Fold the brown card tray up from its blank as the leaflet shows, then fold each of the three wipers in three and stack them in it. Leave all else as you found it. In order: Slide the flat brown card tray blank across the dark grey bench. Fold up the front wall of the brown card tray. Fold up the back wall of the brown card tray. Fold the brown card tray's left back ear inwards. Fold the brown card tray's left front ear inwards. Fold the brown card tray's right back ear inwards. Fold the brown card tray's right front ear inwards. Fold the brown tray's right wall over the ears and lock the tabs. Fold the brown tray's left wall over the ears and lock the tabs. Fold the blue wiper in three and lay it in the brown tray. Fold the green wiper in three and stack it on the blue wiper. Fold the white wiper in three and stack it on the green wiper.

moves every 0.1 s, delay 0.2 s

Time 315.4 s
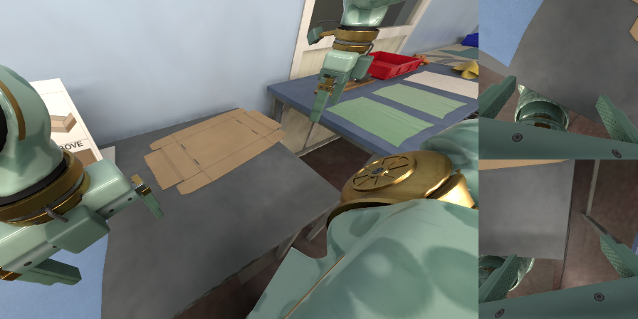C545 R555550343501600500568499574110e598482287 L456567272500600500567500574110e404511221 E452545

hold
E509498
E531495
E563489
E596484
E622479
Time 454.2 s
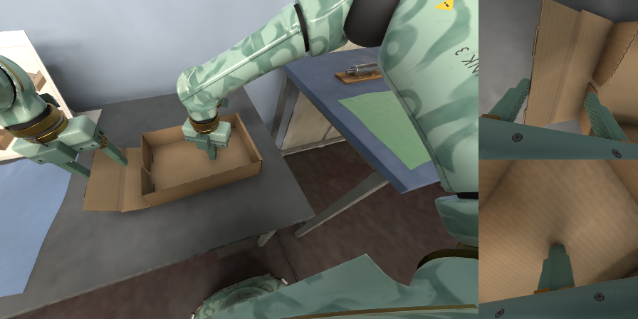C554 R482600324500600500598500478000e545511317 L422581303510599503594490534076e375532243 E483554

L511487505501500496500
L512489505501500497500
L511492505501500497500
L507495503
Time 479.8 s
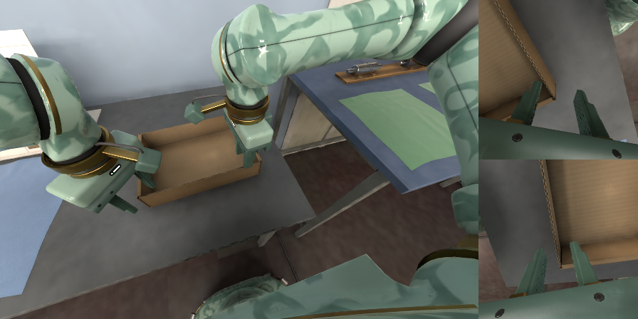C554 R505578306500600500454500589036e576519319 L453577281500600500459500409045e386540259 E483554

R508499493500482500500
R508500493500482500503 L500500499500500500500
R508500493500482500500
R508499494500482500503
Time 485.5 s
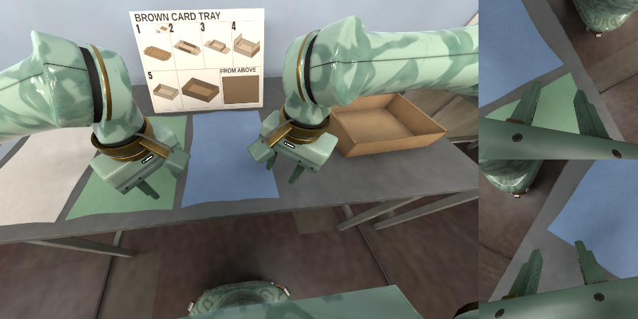C554 R529577295500600499426500567045e601524296 L466577291500600500433500425045e396540287 E497554

hold
hold
hold
hold
hold
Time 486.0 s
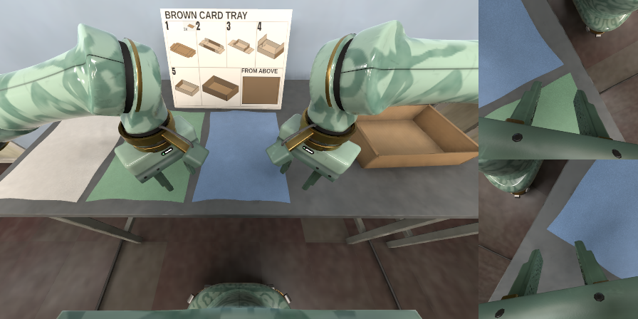C554 R532577293500600500429500571045e604524291 L469577293500600500430500429045e399540292 E500554

R499505499 L502505499
R499512499 L504511499
R499516499500501500500 L505515500500501500500
R498518499 L506517500
R497520499500501500500 L507519500500501500500
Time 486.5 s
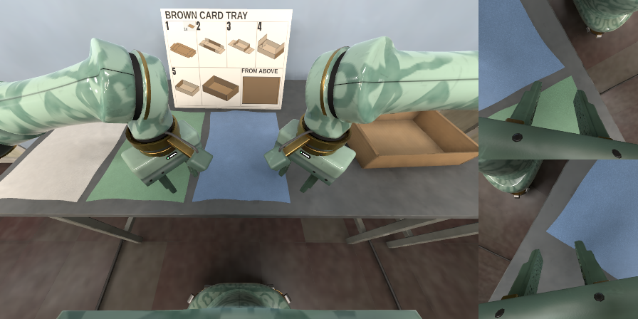C554 R532582293500600499430500571045e604528292 L471582293500600500429500429045e401544292 E500554

R498521499 L507520500500501500500
R498521499500502500500 L506520499500501500500
R498519498 L506518499501501499500
R498516498 L505515500501501499500e505519498
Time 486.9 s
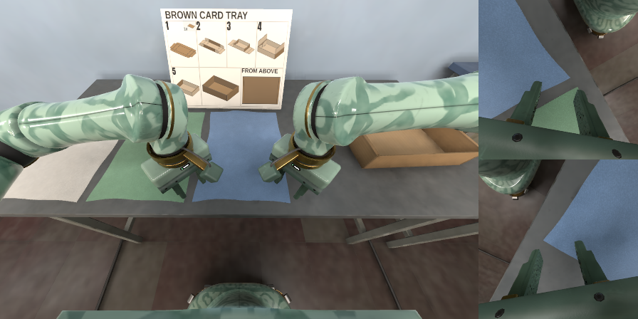C554 R531592293500600499431501572045e602534293 L474591293500600499428499430045e403551293 E500554

R499513499 L504512499500501500500
R500509500 L503509499
R500506499 L501506500
R499505499 L500506500
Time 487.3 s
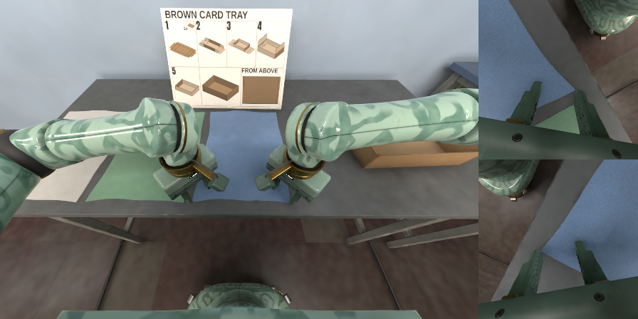C554 R530597292500600499431501573045e602539293 L476596293500600499427500431045e405557292 E500554

R499505500 L500506500
R500506500 L500505499
R501505499 L500504499
R501503499 L500503499
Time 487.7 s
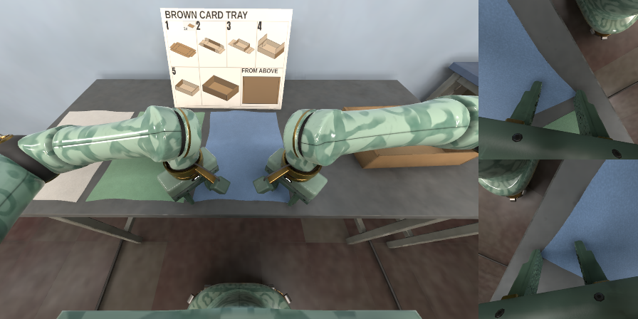C554 R530600292500600499431501573045e602541293 L476599293500600499427500431045e405560291 E500554

R500503499500501500497 L500501500500500500497
hold
hold
hold
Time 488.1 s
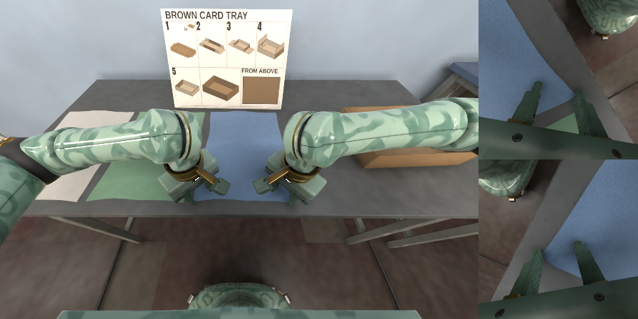C554 R530600292500600500432500573043e602541294 L476599293500600500427500431042e405560291 E500554

hold
R500503500500500500495 L500501500500500500495
R499503501500500500490 L501501501500500500490
R499503502 L502501502
R498503502500500500494 L502501502500500501495
R498503503 L502501502
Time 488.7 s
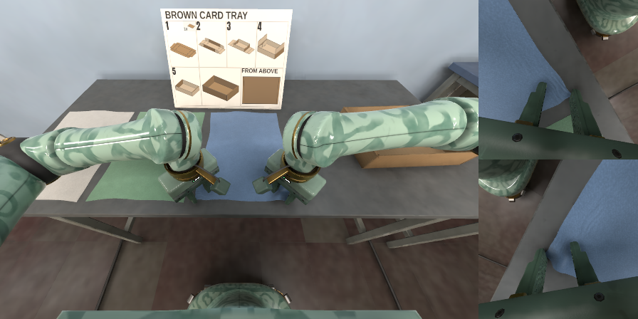C554 R530600293500600500432500573033e601541294 L476599293501600500427500431032e406560292 E500554

R499503502500500500496 L502501502500500500495
R498503502 L502502502
R498503502500500500494 L502501502500500500495
R498503502 L502501502
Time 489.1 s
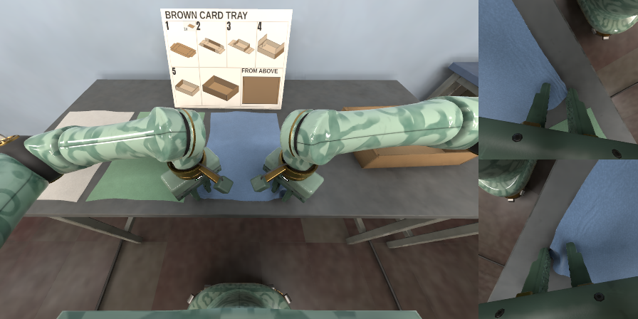C554 R529600294500600500432500573023e600541294 L477599294500600500427500431022e407560292 E500554

R499503502500500500495 L502502502500500500494
R498503503 L502501502
R498503502500500500497 L502501502500500500497
R498503502 L502502502
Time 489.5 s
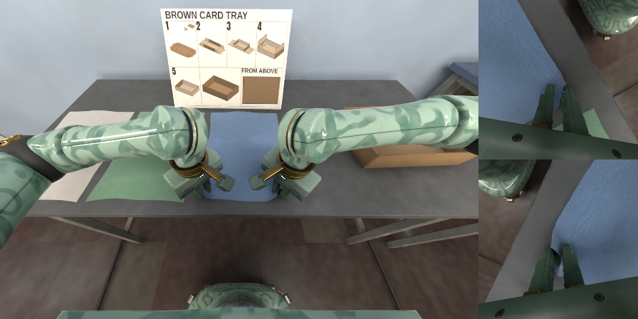C554 R528600295500600500432500573012e599541295 L478599295500600500427500431012e407560293 E500554

R499503502500500500497 L502502502500500500497
R498503502 L502501502
R498503502500500500505 L502502502500500500505
hold
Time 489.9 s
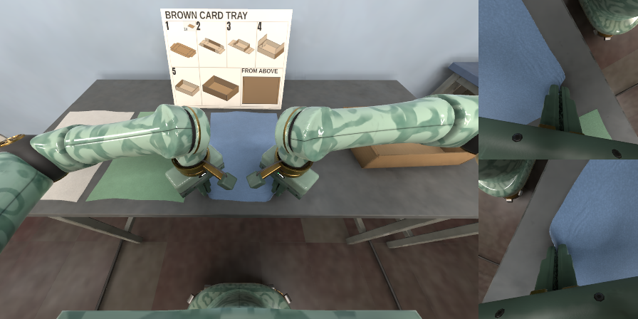C554 R527600296500600500432500573003e599541295 L479599296500600500427500431001e408560293 E500554

R500503501
R500503500499500500495 L500502500500500500495
hold
R501503500500500500500
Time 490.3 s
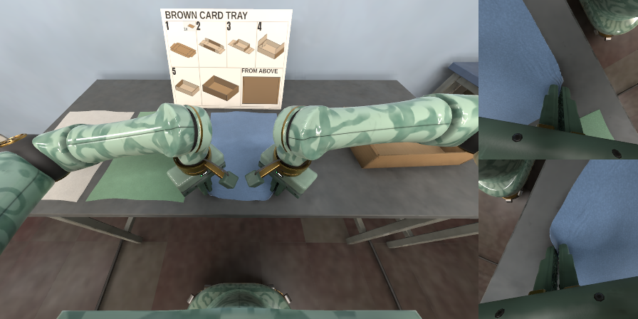C554 R527600296500600500432500573005e598541296 L479599296500600500427500431003e409560293 E500554

hold
hold
hold
L499501499500500501510
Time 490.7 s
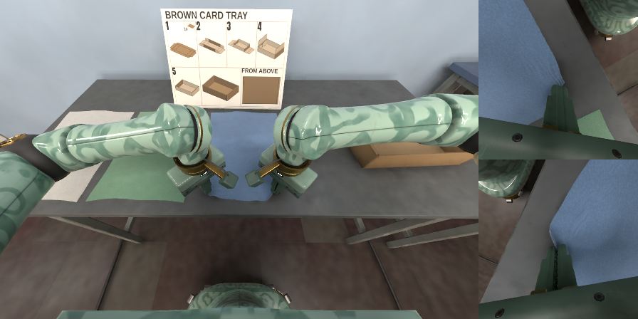C554 R527600296500600500432500573002e598541295 L479599296501600500427501431000e409560293 E500554

L498501499500500501515
L498501498
L497501497499500500522
L497501497
L497501497
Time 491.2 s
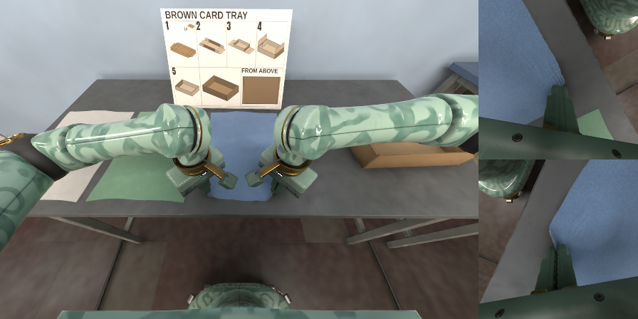C554 R527600296500600500432500573002e598541295 L479599296500600500427500431009e408560293 E500554

hold
hold
hold
L499501498500500500508
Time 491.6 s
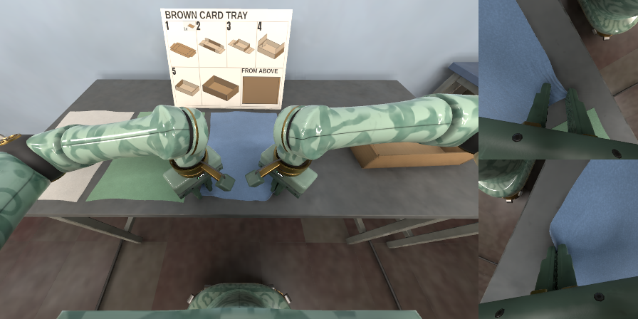C554 R527600296500600500432500573002e598541295 L478599295500600500427500431022e407560292 E500554

L497501497500500500516
L496501497
L497501497500500500508
L497501496
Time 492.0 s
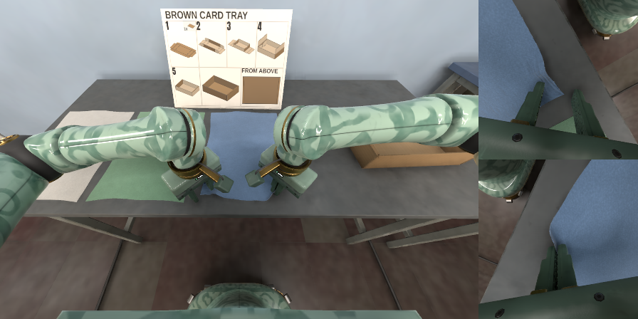C554 R527600296500600500432500573002e598541295 L477599294500600500427500431038e406560292 E500554

L497500496
L498498497
L499495499
L499495501499494500500e500496500
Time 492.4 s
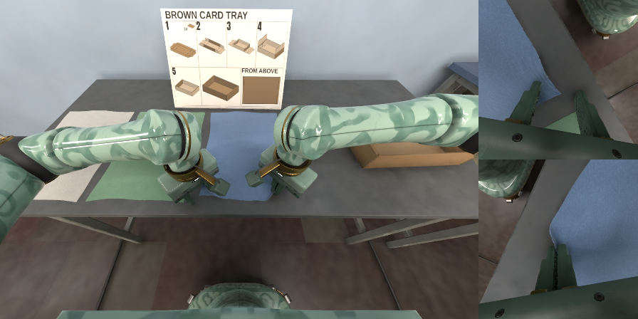C554 R527600296500600500432500573002e599541295 L476599293500600500427501431046e405559291 E500554

L499497502500488500503e499496500
L499498502500486500500
L499498502500486500500
L499499503500485500500
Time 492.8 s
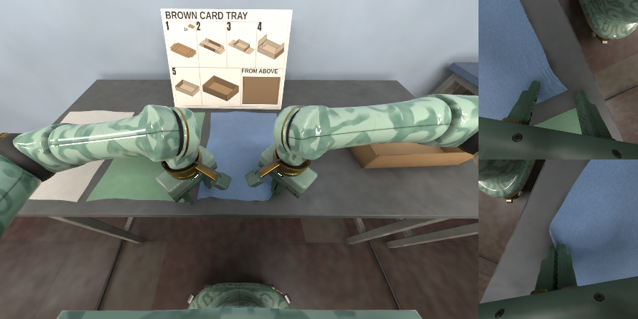C554 R527600296500600500432500573002e598541295 L475598293500600500438500421049e404557292 E500554

L499499503500485500500
L499498502500486500500
L499498502500486500504
L499499502500486501500e499496501
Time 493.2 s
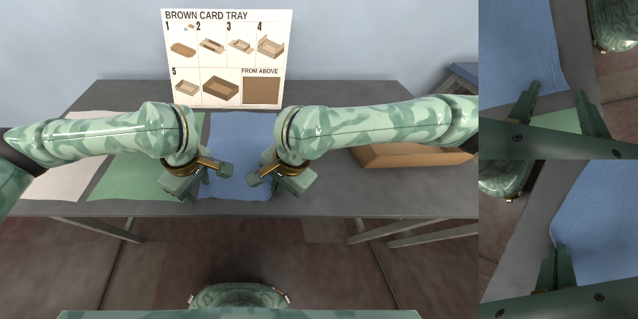C554 R527600296500600500432500573002e598541295 L475597295501600500458500409049e403554292 E500554

L499499502499486500500
L499498502500486500500
L498498502500485500503
L499499502500486500500
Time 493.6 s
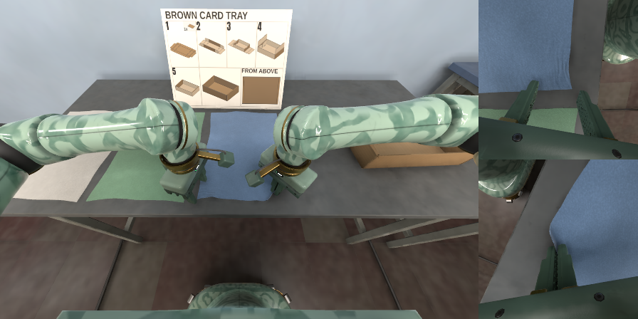C554 R527600296500600500432500573002e599541295 L474596296500600500479500402053e403552292 E500554

L499499502500487500500
L499499501500492500500
hold
hold
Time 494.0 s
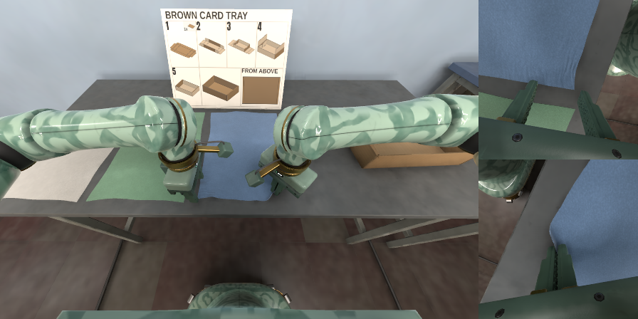C554 R527600296500600500432500573002e598541295 L474596296500600500497500400056e402550292 E500554

L505502505500499500505
L508503509500498500500
L506502506500498500500
L502501502
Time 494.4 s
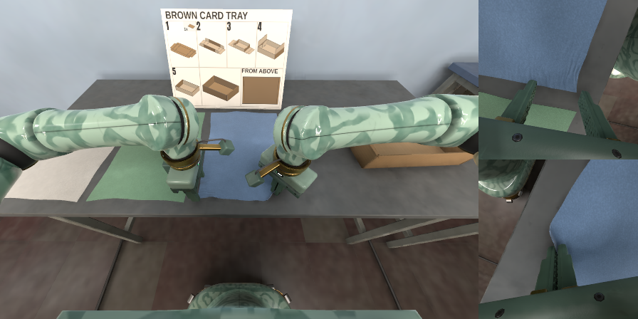C554 R527600296500600500432500573002e598541295 L475597298500600500499500400061e404550293 E500554

L500503500
L500505500e501508498
L500506499
L500506499
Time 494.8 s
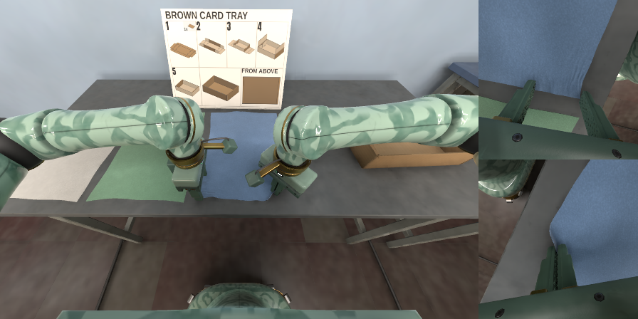C554 R527600296500600500432500573002e598541295 L476598299500600500500500400061e404552293 E500554

hold
L500502500500500500490
L500502501499500500490
L500502503
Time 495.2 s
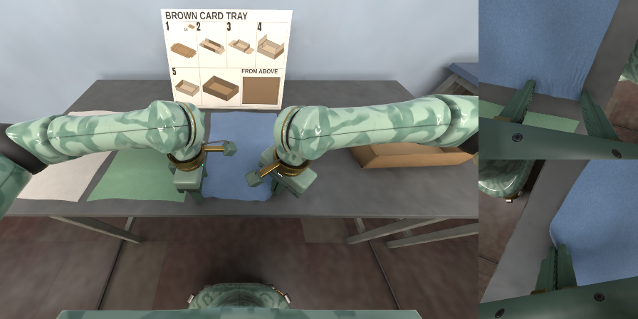C554 R527601296500600500432500573002e598541295 L476600299501600500500500400061e404554293 E500554

L500502503500500501497
L500502503500500501490
L500502503
L500502503500500500496
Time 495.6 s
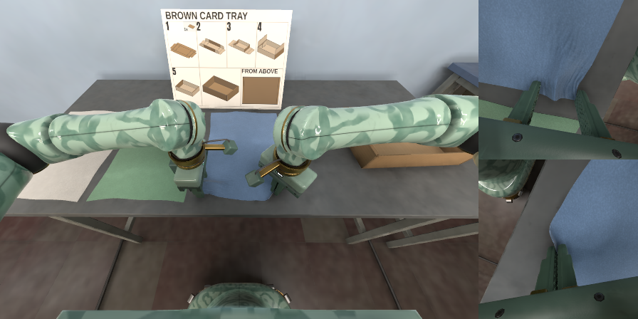C554 R527601296500600500432500573002e598541295 L476600300500600500500500400041e404553293 E500554

L500502503
L500502503499500500493
L500502504
L500502504500500500496
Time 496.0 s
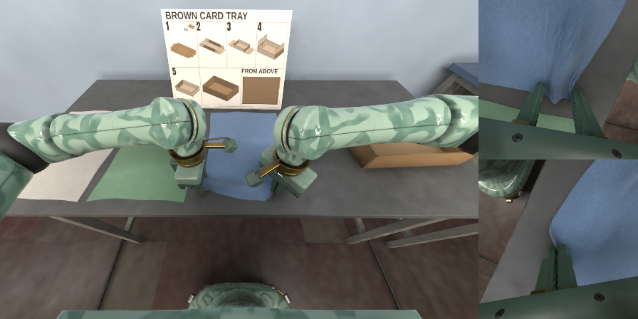C554 R527601296500600500432500573002e598541295 L476600302500600500499500400029e405553293 E500554

L500502503
L500502503500500500493
L500502504
L500502503499500500496
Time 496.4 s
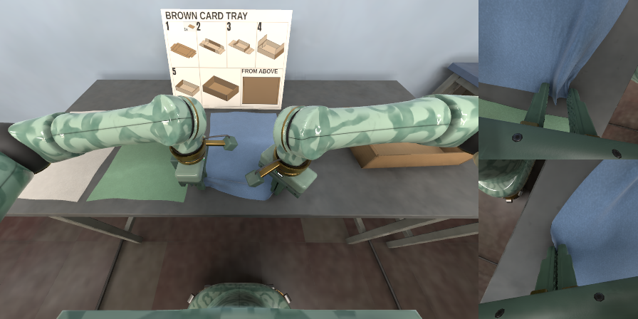C554 R527601296500600500432500573002e598541295 L476600303500600500499500400018e405554293 E500554

L500502503
L500502503500500500495
L500502504
L500502503500500500497
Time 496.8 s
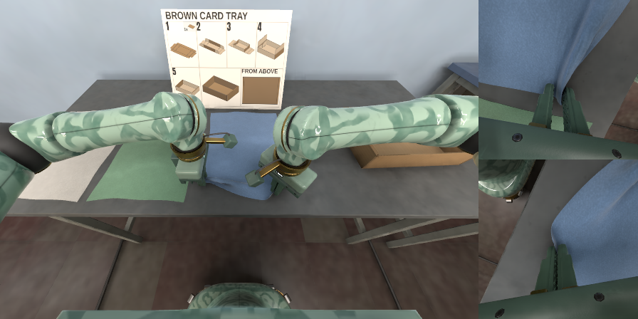C554 R527601296500600500432500573002e598541295 L476600304500600500499500400008e405554293 E500554

L500502503
L500502503500500500504
hold
hold
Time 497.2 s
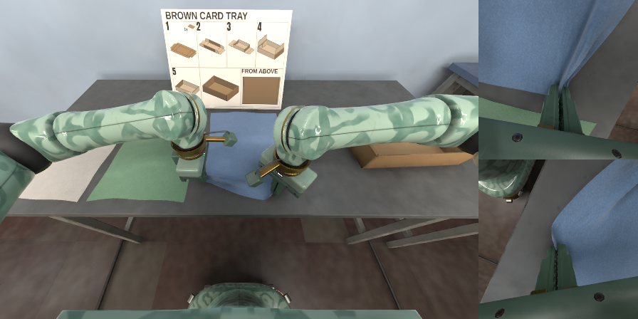C554 R527601296500600500432500573002e598541295 L476600306500600500499500400003e405554293 E500554

L501502501500500500495
hold
L500502500
hold
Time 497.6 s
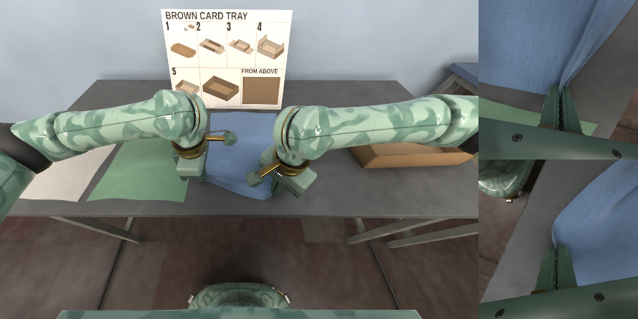C554 R527601296500600500432500573002e598541295 L476600306501600500499500400002e405554293 E500554

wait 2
R501497499 L500500499
R501492497 L500497499
R500489493 L500494498
R499489488 L500492498
R499491485500502500500 L499492496
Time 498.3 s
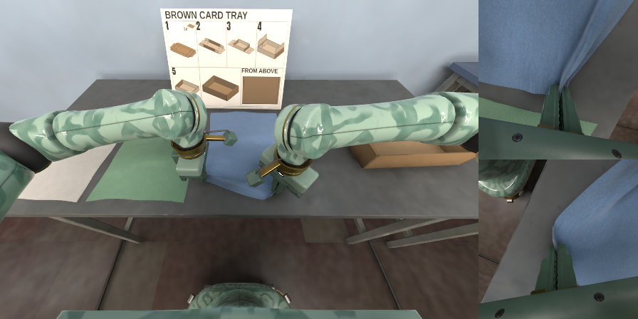C554 R527598295500600500432500573002e599539295 L476599305500600500499500400002e405552293 E500554

R500492483500504500500 L499494494
R500491484499506500500 L498495493
R500491487499507500500 L497495492
R501489495499508499500 L497496490
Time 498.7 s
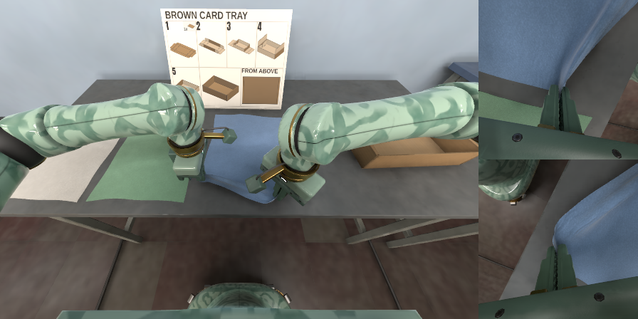C554 R526594289500600500435500576002e598534296 L476596304501600500499500400002e404550293 E500554

R501488502499509499500 L498497489
R501488506500510500500 L498498489
R501488507500510500500 L498498489
R500490508500510500500e501493499 L499497490e500500500
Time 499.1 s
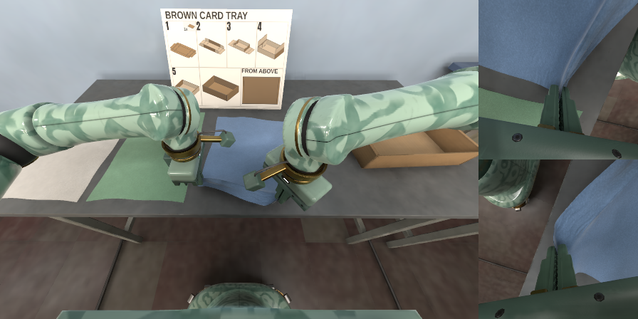C554 R526589288500600499446500584002e598529295 L475594299501600500499500400002e403548293 E500554

R500491510500511500500e500495499 L500495493
R501491510500511499500 L501493498
R501491509500510499500 L501490503
R500493509500510500500 L500490506500501500500
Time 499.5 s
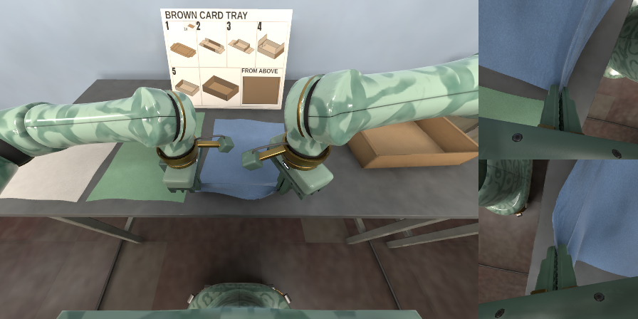C554 R527585292500600499460500592002e598525294 L474592296501600500499500400002e403547293 E500554

R500494511500510500500 L500491508
R500495511500510500500 L500492509
R500495511501510500500 L500493509
R501495511501509500500 L500495509
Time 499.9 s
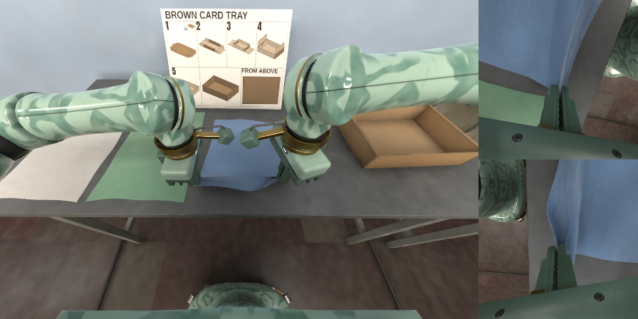C554 R527582296500600499475501597002e598522294 L475588299501600500498500400002e403544294 E500554

R501496510500509500500 L500496509500501500500
R500497510500508500500 L500496509
R500498509500508500500 L500497508
R501499508500508500500 L500498507
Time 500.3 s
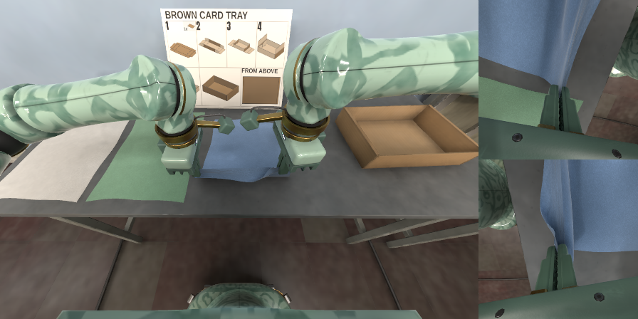C554 R527580301500600500489500599002e598521294 L475586303501600500497500400002e404543294 E500554

R501499507500507500500 L500498507
R500498507500506500500 L500499507
R500498506500505500500 L500499506
hold
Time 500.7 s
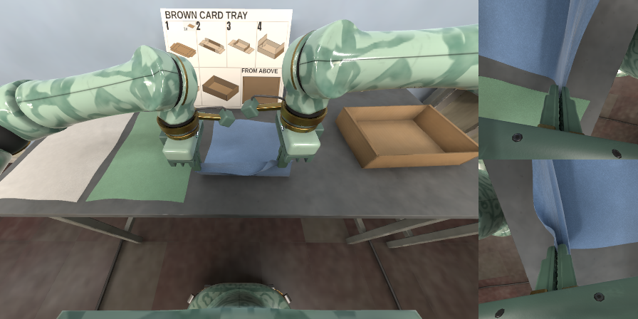C554 R527580305500600499500501600002e598520294 L475585307501600500497500400002e404542295 E500554

hold
hold
hold
L500500500
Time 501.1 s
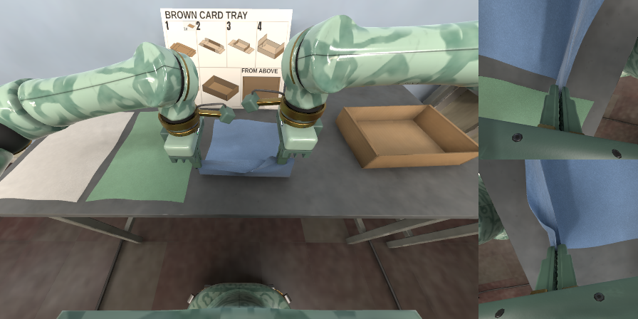C554 R527579306499600499503501600002e598520294 L475585308501600500498500400002e404542295 E500554

R500500499
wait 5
R500500495 L500500496500501501500
R500502491500501499500 L499500492
R500503488 L499500490500501500500
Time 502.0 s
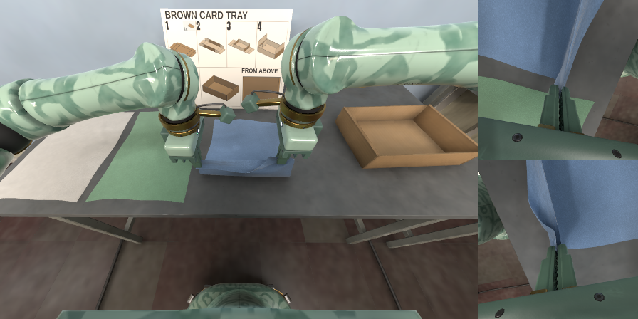C554 R527580305499600499503501600002e598520294 L475585307500600500497500400002e405542295 E500554

R500503486500501500500 L499500489500502500500
R500504485500502500500 L499501488
R500506484500502500500 L500502487500501500500e499505499
R499508484 L499504487
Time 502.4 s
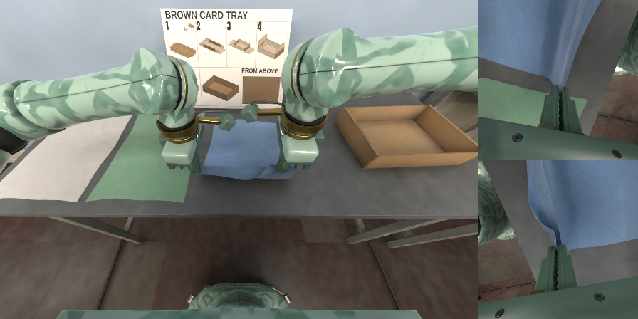C554 R527581300500600500505500600002e598519293 L475586303500600500495500400002e404542294 E500554

R499510484 L499506487
R499510484 L499506487
R500510485 L499507487
R500512486 L499508488
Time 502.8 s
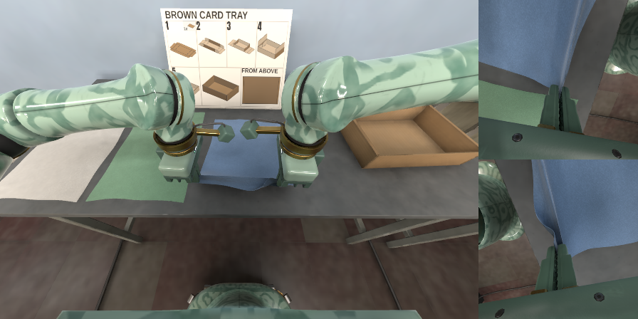C554 R526586293500600500506500600002e597521294 L474588297500600500494500400002e403544294 E500554

R499513486 L499508488
R499513488 L499508489
R500512489 L499508491
R500511490 L500508492
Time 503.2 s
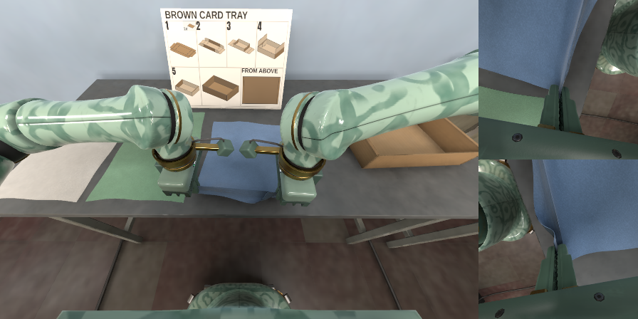C554 R526591287500600500506500600002e596524295 L474592292500600500494500400002e402547293 E500554

R500511492 L500508493
R500510494 L500507494
R500509495500500500513 L499506496500500500513
R500505497 L499504498
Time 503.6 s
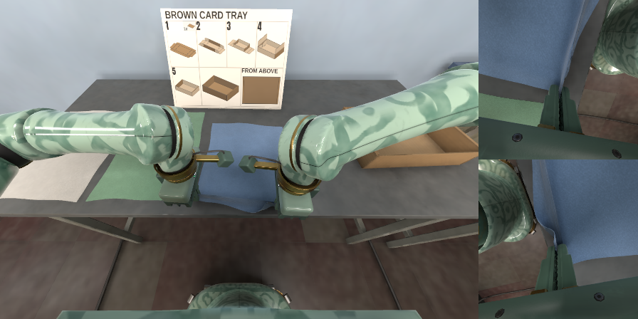C554 R526596284500600500506500600002e595527296 L474596289500600500494500400002e402549292 E500554

L500501499
hold
R500499500500500500515 L500499500500500500515
hold
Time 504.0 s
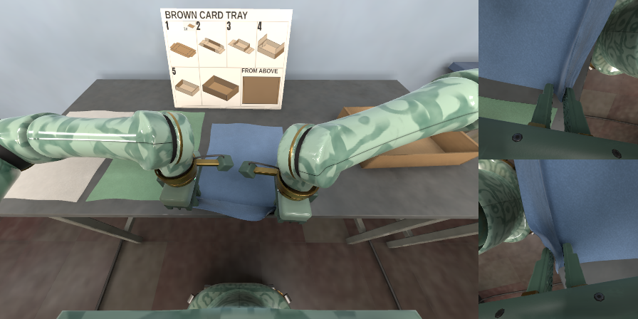C554 R526598283500600500506500600015e595528297 L474597289500600500494500400015e402550292 E500554

R500499500500500500515 L500499499500500500515
R500495499 L500494499
R500489499500500500513 L500488499500500500513
R500483499 L500482499
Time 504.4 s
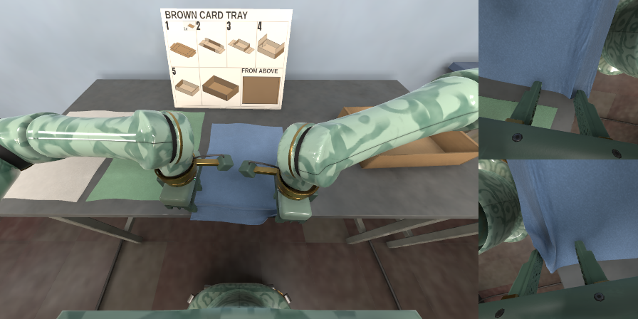C554 R526597283500600500506500600045e595527296 L474596289500600500494500400045e402549292 E500554

R500480501e503488497 L500480501
R500482505 L500483504
R501487509500500500504 L501487508500500500504
R502491514 L502491513e502498501
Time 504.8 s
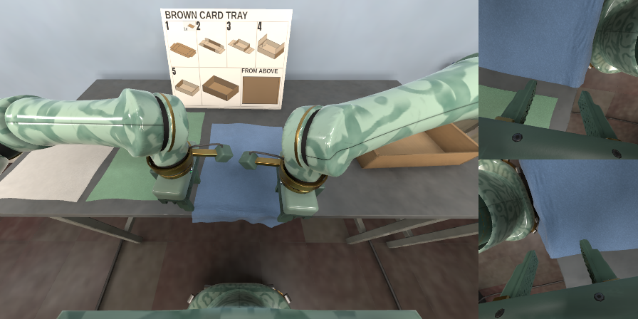C554 R526589284500600500506500600058e596522295 L474588290500600500494500400058e402542293 E500554

R504493519 L503493516
R507496521 L505496518
R508499523 L507499519
R508500523 L507500519
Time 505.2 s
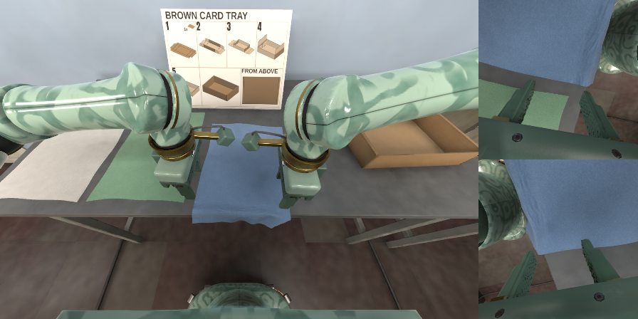C554 R528587292500600499506501600062e599522294 L475586297500600499494499400062e404542294 E500554

R508500522 L507500518
R506499518 L506499516
R505499514 L505499513
R503500508 L502500507
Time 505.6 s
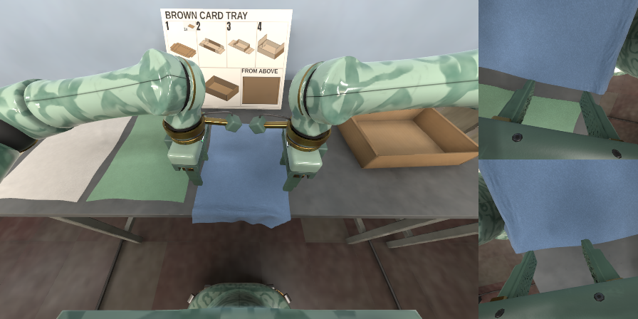C554 R531587302500600499506501600062e602524292 L478586305500600499494499400062e407542296 E500554

hold
hold
R500499499 L500499499
hold
